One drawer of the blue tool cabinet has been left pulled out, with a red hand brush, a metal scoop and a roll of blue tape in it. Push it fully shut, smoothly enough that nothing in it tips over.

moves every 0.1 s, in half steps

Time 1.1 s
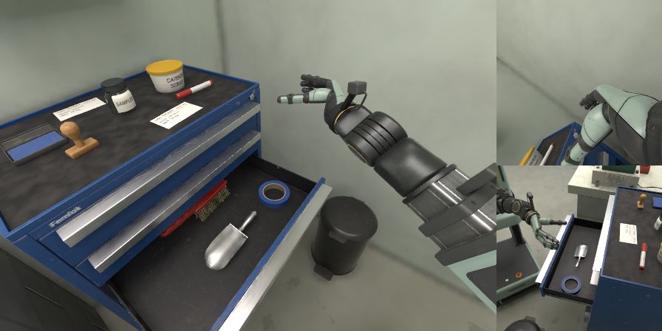C543 R526563382419507558558498581096t515488623i521606624m504606625r487607622e563569309

R501500501
R500502500500498497500
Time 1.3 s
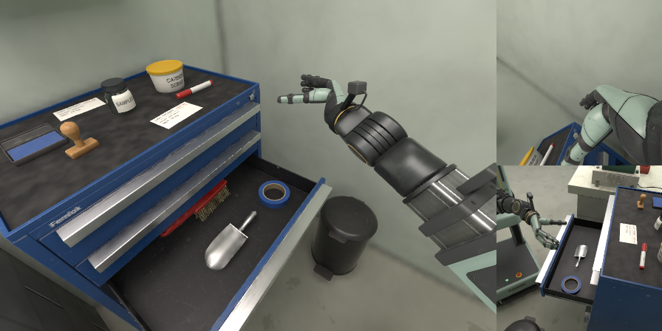C543 R526563382419507558558498581096t515488623i521606624m504606625r487607622e563569309

R498506496500496492500
R497510489499490483500
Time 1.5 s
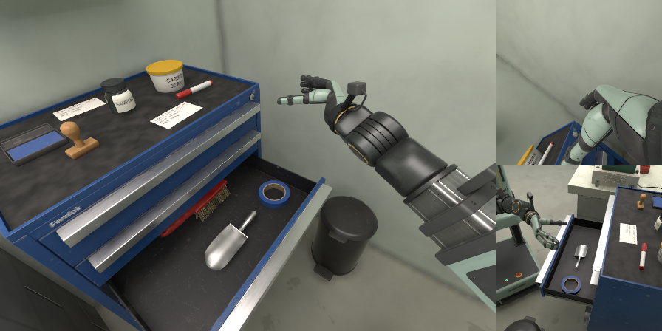C543 R526563382419509557557497582096t515488623i521606624m504606625r487607622e564569309

R495516485500486476500
R493522481500482470500
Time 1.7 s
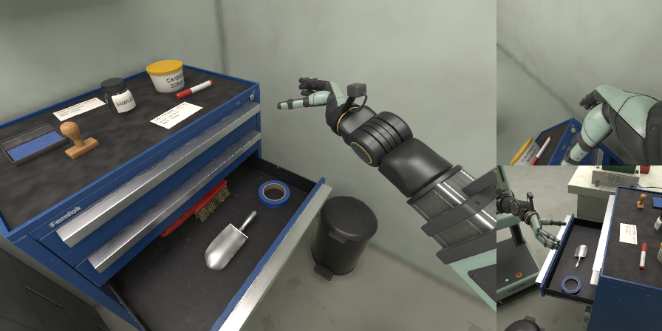C543 R525565380417515554553493584096t515488623i521606624m504606625r487607622e565568309

R492526479501480466500
R493528478503478464500
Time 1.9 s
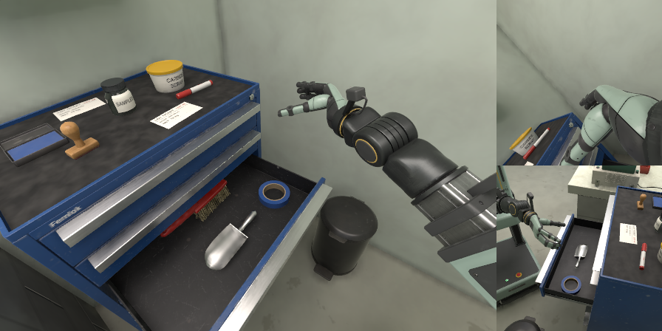C543 R524568378416524549547487587096t515488623i521606624m504606625r487607622e566568308

R493530478504476463500
R495534476505472462500
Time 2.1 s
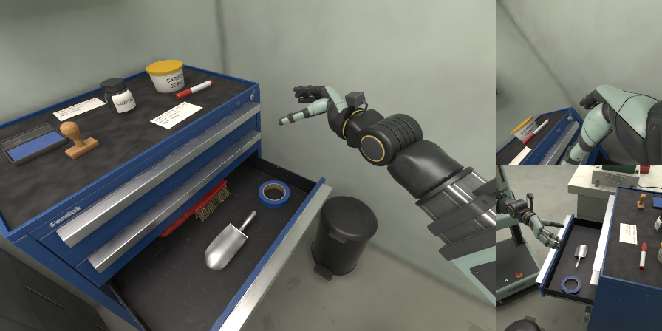C543 R524571376416532544540482590096t515488623i521606624m504606625r487607622e568569308

R496536478505470462500
R498536479507468463500
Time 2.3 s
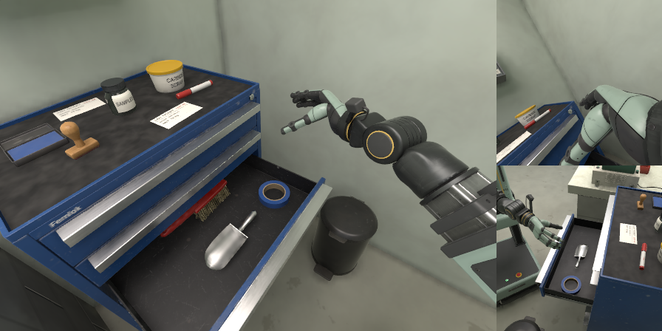C543 R523574374416541537529477593096t515488623i521606624m504606625r487607622e570569308

R499538477507468466500
R502540477508466467500
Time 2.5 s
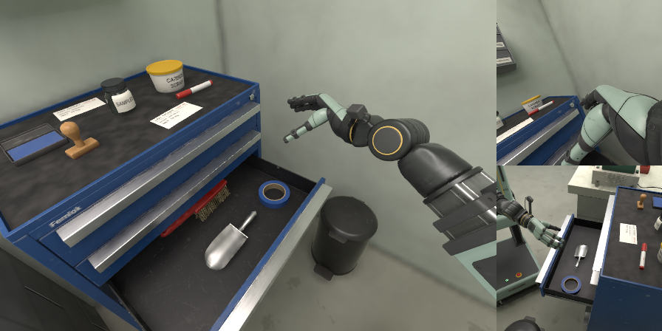C543 R523578371418548530518472594096t515488623i521606624m504606625r487607622e572569309

R503542479510466468500
R506542478511464470500
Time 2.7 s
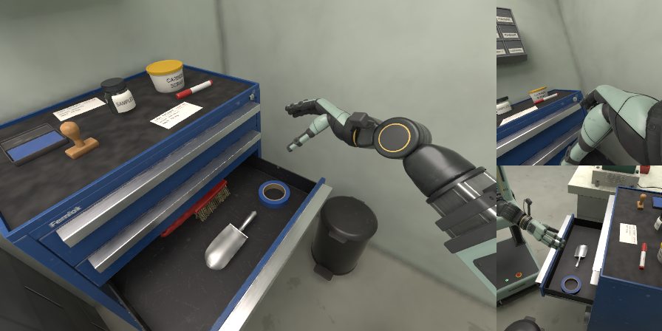C543 R523582369420555524506469595096t515488623i521606624m504606625r487607622e574570309

R509544478511464473500
R512546475513462474500
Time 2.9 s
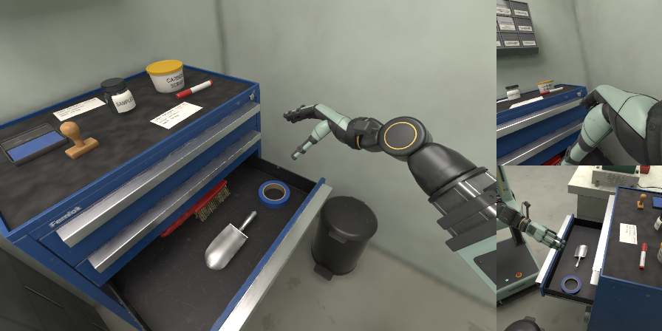C543 R524586367422560517494466594096t515488623i521606624m504606625r487607622e576572311

R514548475514462475500
R517550472516462477500
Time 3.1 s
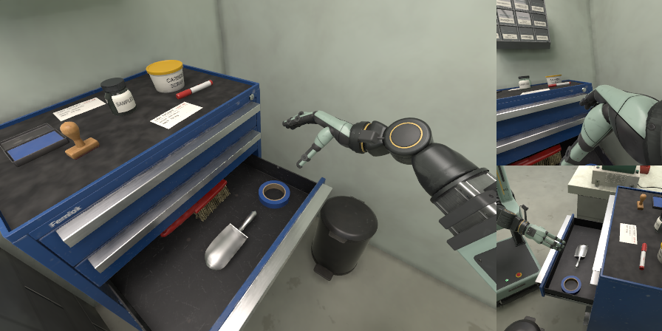C543 R525590365425565511481462591096t515488623i521606624m504606625r487607622e578573312

R520550472514462478500
R523552469516460479500
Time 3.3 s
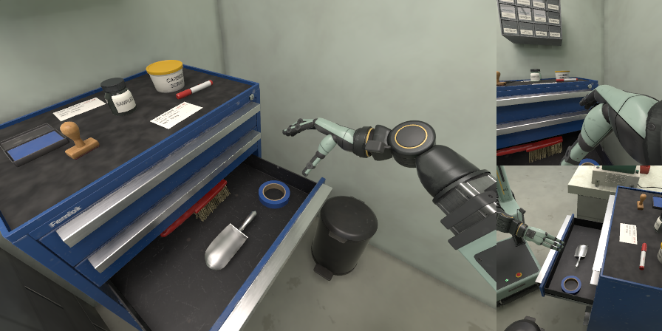C543 R527595362428569506469460586096t515488623i521606624m504606625r487607622e581576313

R523554469517460481500
R522556466518460484500
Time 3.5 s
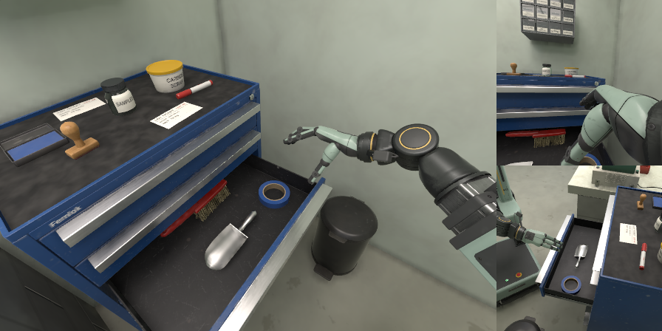C543 R529599359432573502457458580096t515488623i521606624m504606625r487607622e584578314

R524558465519460485500
R525560463519460485500
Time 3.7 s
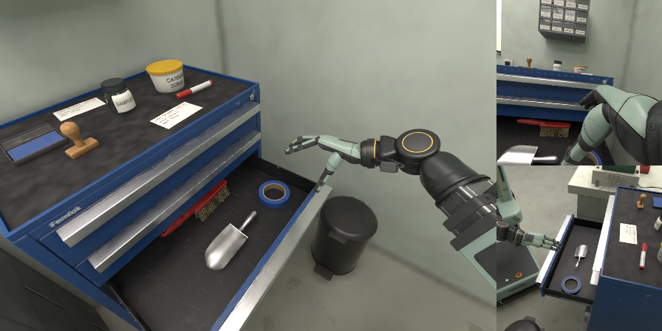C543 R531605356435576498446456572096t515488623i521606624m504606625r487607622e586581315

R525562461521460486500
R523564459521460486500
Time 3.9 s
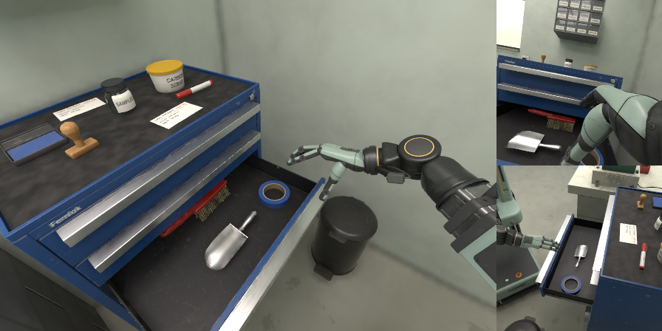C543 R533610352438579496437454562096t515488623i521606624m504606625r487607622e588584316

R522566458522460488500
R521568457522460488500
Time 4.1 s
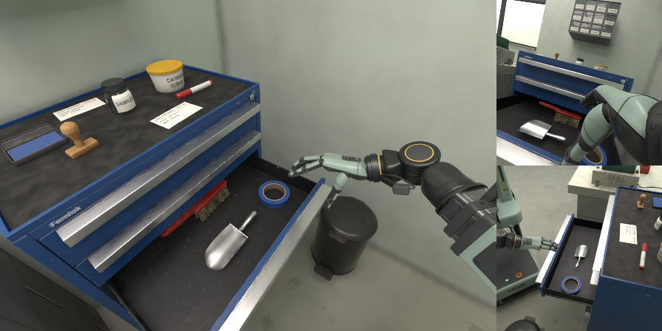C543 R535616348442581494429452551096t515488623i521606624m504606625r487607622e590588316

R518570457522460490500
R513572455522460490500
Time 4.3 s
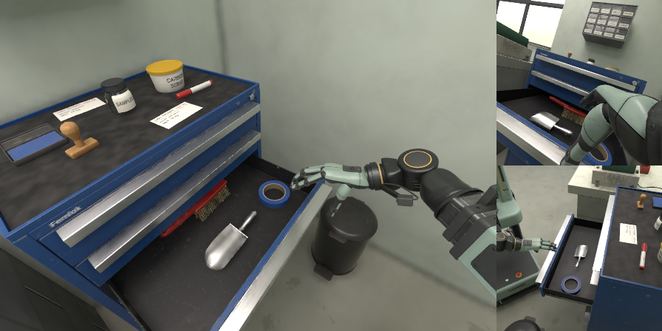C543 R537622344445583493422451539096t515488623i521606624m504606625r487607622e591591316

R511572456525462490500
R508572456526462492500
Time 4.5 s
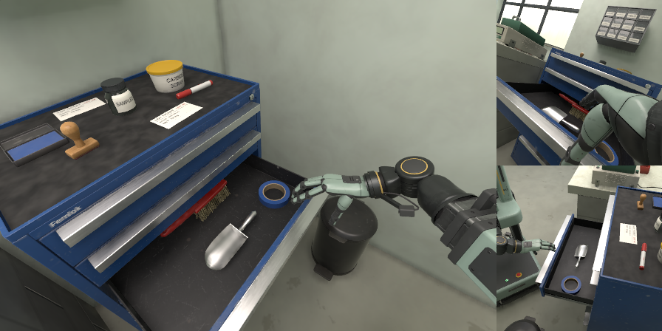C543 R537628341448585493417451527096t515488623i521606624m504606625r487607622e592595316

R504570457525464493500
R501564463524468495500
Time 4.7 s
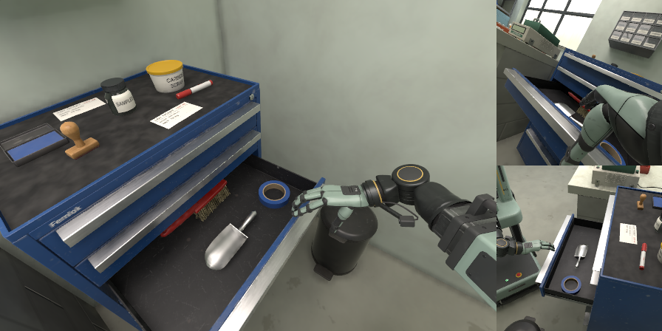C543 R538634337450586495414451514096t515488623i521606624m504606625r487607622e592599315

R500556467521474495500
R497546473518480495500
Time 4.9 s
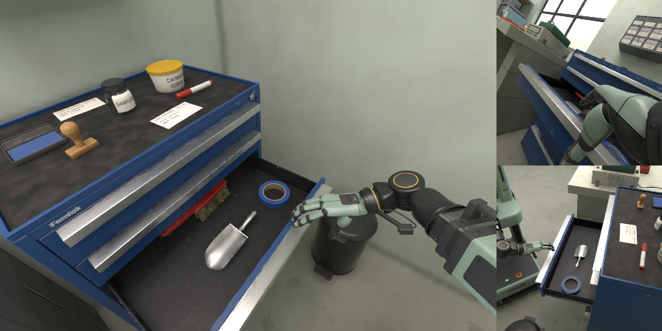C543 R538639334451587497413451505096t515488623i521606624m504606625r487607622e591603315

R498536479514484496500
R498524487
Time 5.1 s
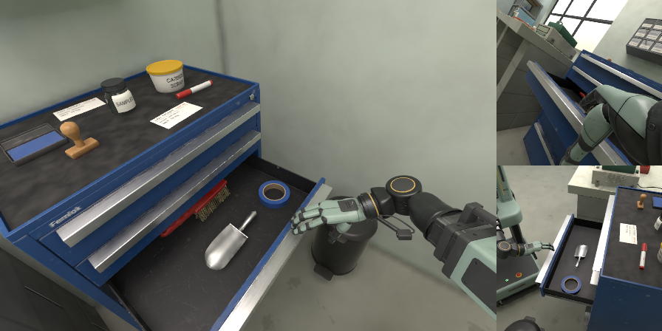C543 R537642333452588498412452499096t515488623i521606624m504606625r487607622e590605314

R500512494504494498500
R500504497
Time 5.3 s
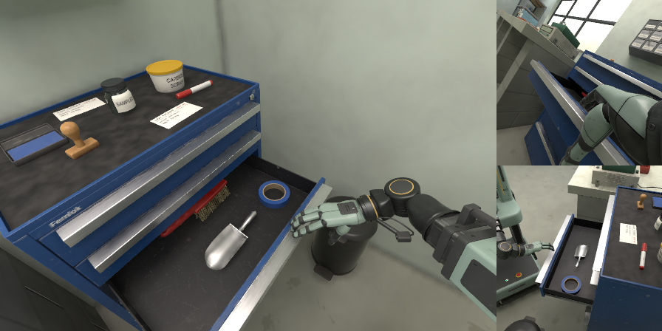C543 R537643332452588498412452497096t515488623i521606624m504606625r487607622e590606314

hold
hold
hold
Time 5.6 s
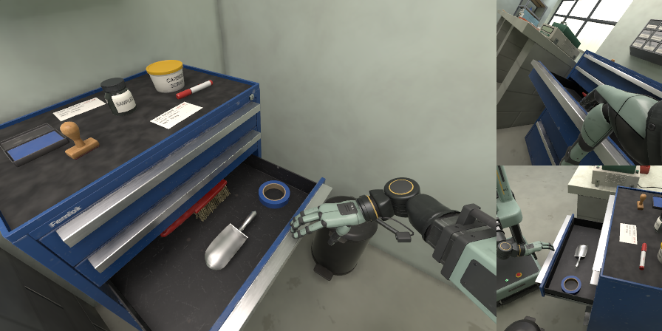C543 R537643332453588498412453497096t515488623i521606624m504606625r487607622e590606314

R501512501
R501528501
